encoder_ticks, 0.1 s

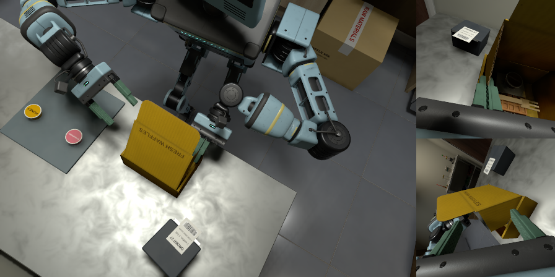R joints 127 57 -75 112 -61 46 27, 532 -109 1005, 25 85 -46, 51 -52 -69, 92. L joints 122 42 -83 137 -148 90 85, 535 122 911, 85 -12 -51, -12 -99 2, 1. Torso joints 267. Base. Camera 835 169 1752, -41 -4 -91, -38 92 13
3497,2698,1196,3327,1357,2567,2355,92,3433,2527,1103,3608,363,3075,3020,1,267,0,0,2048

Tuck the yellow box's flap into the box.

3432,2658,1254,3236,1492,2621,2208,92,3433,2526,1102,3608,360,3076,3021,3,267,0,0,2048
